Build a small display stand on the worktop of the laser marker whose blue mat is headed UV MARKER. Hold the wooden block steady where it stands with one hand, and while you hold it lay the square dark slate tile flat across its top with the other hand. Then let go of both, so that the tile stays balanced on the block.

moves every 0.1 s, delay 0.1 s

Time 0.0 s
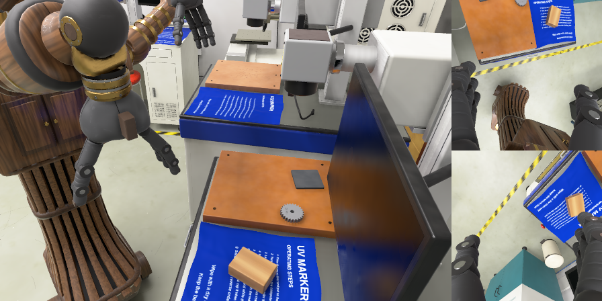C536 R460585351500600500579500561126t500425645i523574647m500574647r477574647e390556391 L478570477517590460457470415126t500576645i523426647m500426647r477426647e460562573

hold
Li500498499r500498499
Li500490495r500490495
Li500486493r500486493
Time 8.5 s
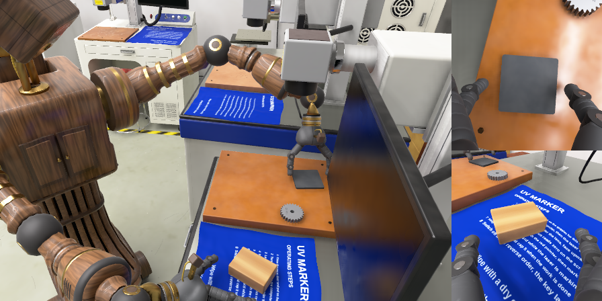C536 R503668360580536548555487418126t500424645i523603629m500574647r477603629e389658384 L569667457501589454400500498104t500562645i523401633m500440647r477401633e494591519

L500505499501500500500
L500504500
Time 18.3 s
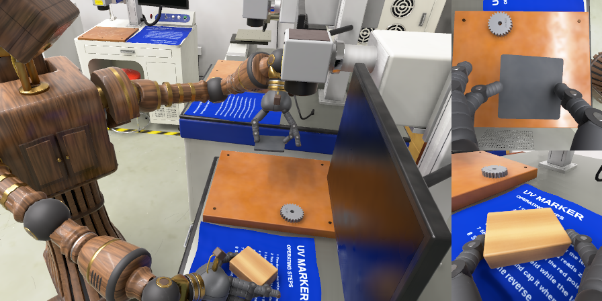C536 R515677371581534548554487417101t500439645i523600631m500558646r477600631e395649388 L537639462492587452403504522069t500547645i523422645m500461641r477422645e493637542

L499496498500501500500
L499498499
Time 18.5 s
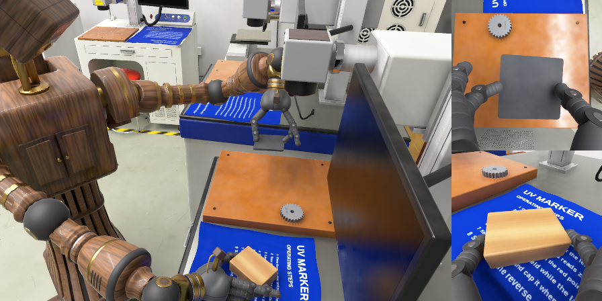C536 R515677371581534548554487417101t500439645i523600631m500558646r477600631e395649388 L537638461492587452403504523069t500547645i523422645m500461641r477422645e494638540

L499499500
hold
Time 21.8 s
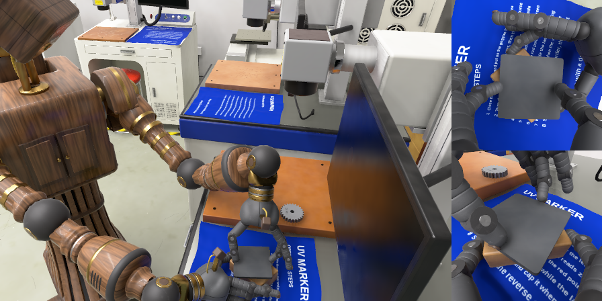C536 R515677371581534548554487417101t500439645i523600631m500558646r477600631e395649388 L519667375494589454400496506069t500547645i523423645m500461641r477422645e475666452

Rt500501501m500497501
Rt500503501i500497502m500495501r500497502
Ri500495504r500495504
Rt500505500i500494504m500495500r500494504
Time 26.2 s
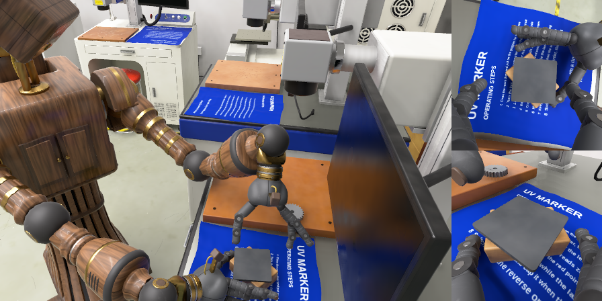C536 R513677370581534548554487417126t500426645i523602630m500574647r477602630e394652388 L523654378492585448400495507108t500564645i523398629m500438647r477399631e481660454

R479495483i500501499r500501499 L507488506497500500500
R475491480 L506490505498500500500
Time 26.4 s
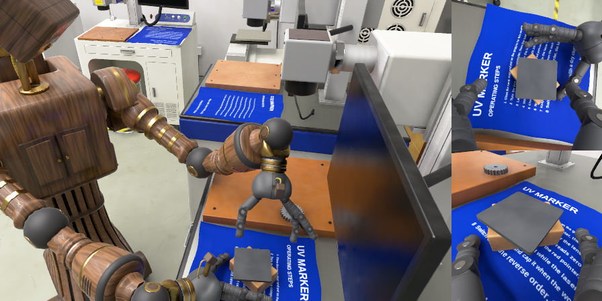C536 R509676367581534548554487417126t500425645i523602630m500574647r477602630e392657388 L525651379492583445400495507108t500564645i523398629m500438647r477399631e483658456

R474487479 L504492504
R475485480 L502495502499500500500
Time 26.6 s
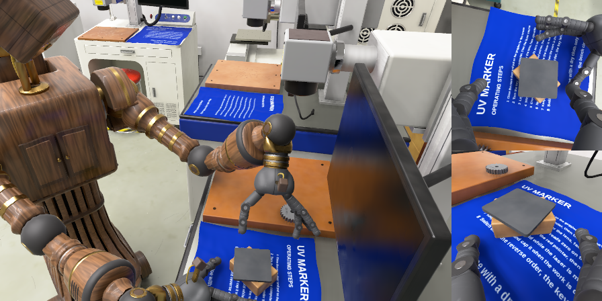C536 R503674362581535547554487417126t500425645i523602629m500574647r477602629e389661387 L527649380492583444400495507108t500564645i523398629m500438647r477399631e484657457

R477486482
R481488484 L500500501
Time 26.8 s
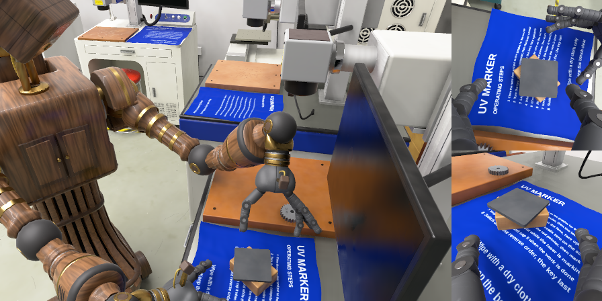C536 R498671358581534547554487417126t500425645i523602629m500574647r477602629e386664385 L527648381492582444400495507108t500564645i523398629m500438647r477399631e484656457

R487491490
R492494494
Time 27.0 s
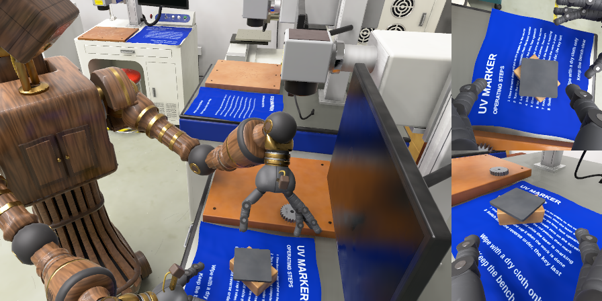C536 R494668354581534547554487417126t500425645i523602629m500574647r477602629e384665383 L527648381492582444400495507108t500564645i523398629m500438647r477399631e484656457

R496497498
hold
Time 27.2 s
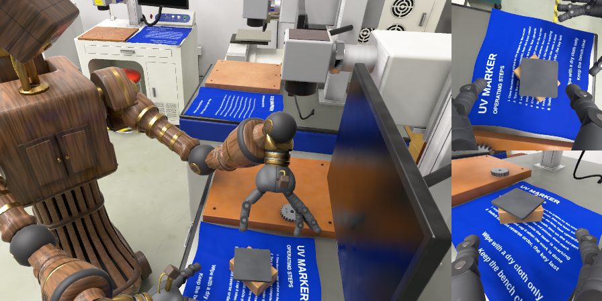C536 R492668353581534548554487417126t500425645i523602629m500574647r477602629e383666382 L527648381492582444400495507108t500564645i523398629m500438647r477399631e484657458

R500500500
hold
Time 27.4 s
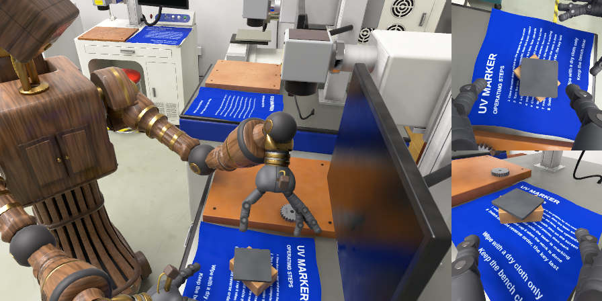C536 R492667353581534548554487417126t500425645i523602629m500574647r477602629e383666382 L527648381492582444400495507108t500564645i523398629m500438647r477399631e484657458

hold
hold
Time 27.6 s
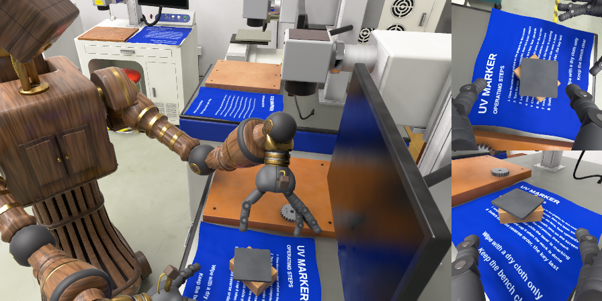C536 R492668353581534548554487417126t500425645i523602629m500574647r477602629e383666382 L527648381492582444400495507108t500564645i523398629m500438647r477399631e484657458

hold
hold
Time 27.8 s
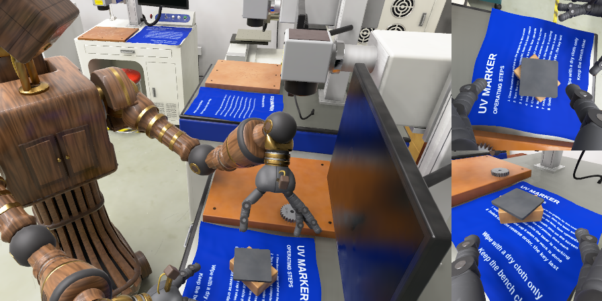C536 R492668353581534548554487417126t500425645i523602629m500574647r477602629e383666382 L527648381492582444400495507108t500564645i523398629m500438647r477399631e484657458

hold
hold
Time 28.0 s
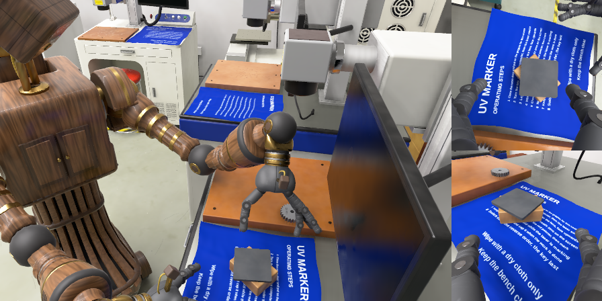C536 R492668353581534548554487417126t500425645i523602629m500574647r477602629e383666382 L527648381492582444400495507108t500564645i523398629m500438647r477399631e484657458

done
